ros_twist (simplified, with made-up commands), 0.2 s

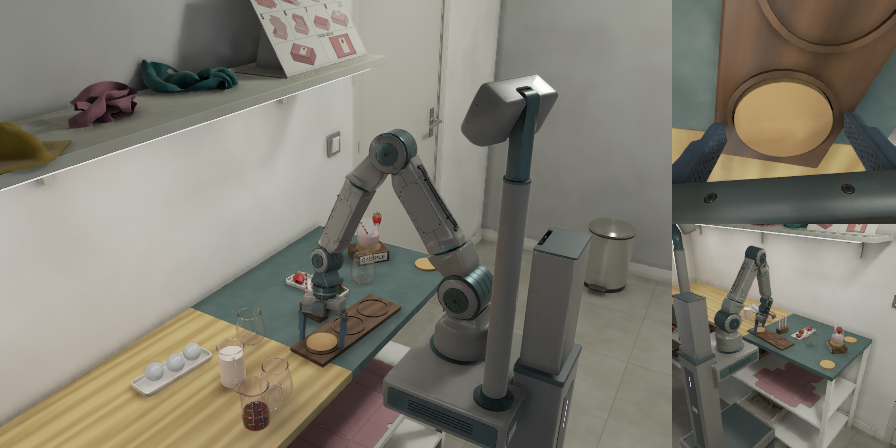R 419 111 33, -6 25 -97, -97 -24 0, 104. Base. Camera -399 1248 1015, 51 -76 -42, -84 -55 -2

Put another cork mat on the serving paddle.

twist: {linear: {x: -0.014, y: -0.015, z: 0.084}, angular: {x: 0.00, y: 0.00, z: 0.00}}
gripper: {position: 0.104}
cmd_vel: {linear: {x: 0.000, y: 0.000}, angular: {z: 0.00}}
